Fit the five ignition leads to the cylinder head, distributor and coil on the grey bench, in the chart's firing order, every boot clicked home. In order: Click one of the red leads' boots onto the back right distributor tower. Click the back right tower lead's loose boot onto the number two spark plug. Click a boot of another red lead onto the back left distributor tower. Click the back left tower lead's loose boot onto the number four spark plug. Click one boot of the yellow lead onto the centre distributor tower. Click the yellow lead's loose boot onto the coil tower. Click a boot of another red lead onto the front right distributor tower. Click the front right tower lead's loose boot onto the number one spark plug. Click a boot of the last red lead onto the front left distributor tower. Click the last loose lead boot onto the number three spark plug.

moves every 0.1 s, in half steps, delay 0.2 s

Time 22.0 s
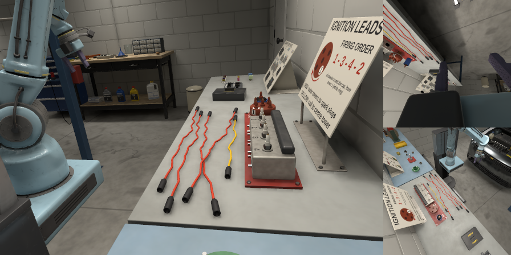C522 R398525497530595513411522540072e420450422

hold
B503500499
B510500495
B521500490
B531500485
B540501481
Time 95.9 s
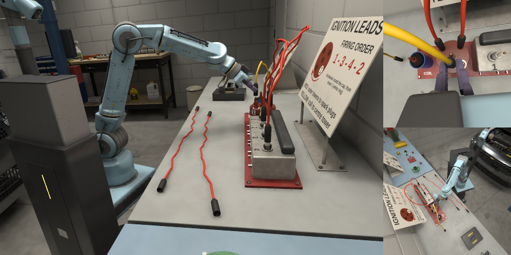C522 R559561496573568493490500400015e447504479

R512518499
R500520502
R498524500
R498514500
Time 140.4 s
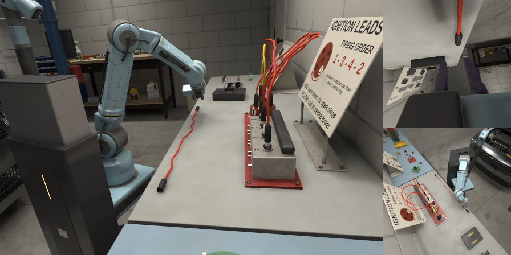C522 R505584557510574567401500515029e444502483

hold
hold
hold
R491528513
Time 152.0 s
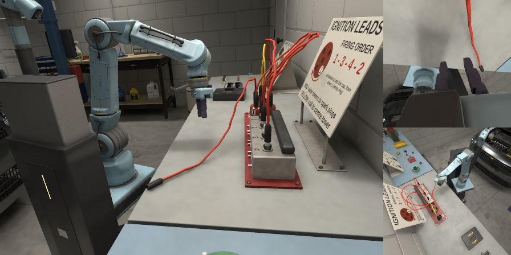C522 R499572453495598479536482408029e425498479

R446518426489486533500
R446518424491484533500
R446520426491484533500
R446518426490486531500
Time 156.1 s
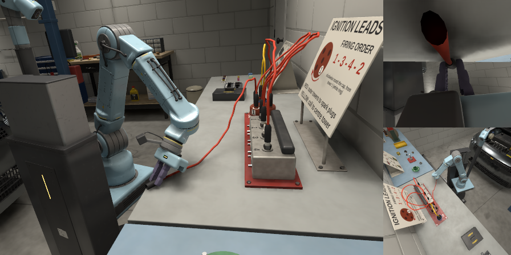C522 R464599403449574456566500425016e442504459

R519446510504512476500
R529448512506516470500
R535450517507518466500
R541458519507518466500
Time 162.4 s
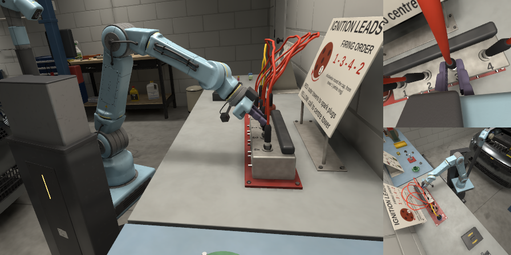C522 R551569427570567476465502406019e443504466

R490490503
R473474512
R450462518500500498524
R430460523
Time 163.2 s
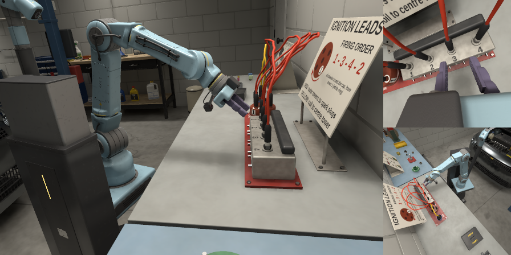C522 R533558433570567476465503406050e423497476

R434472517
R469486508
R494498500
hold
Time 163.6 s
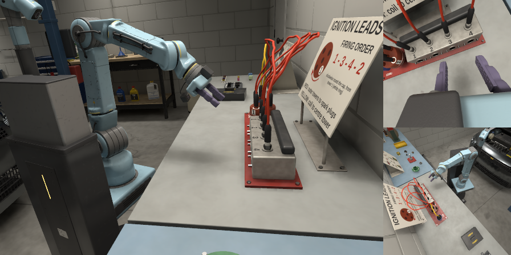C522 R518551437570567476465503406050e411496485

hold
hold
hold
hold
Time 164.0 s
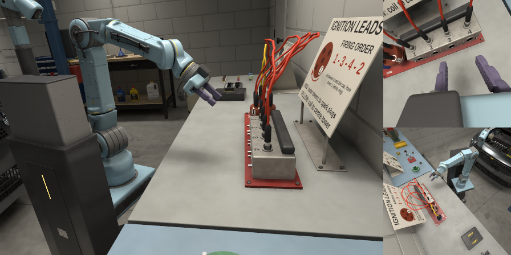C522 R518551437570567476465502406050e411496484

hold
hold
hold
hold
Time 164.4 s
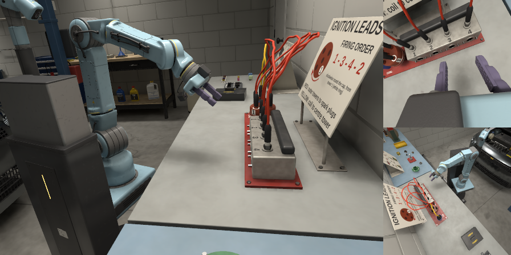C522 R518551437570567476465502406050e411496484

hold
hold
hold
hold
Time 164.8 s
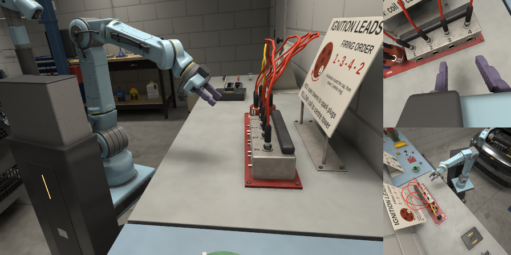C522 R518551437570567476465502406050e411496484

done
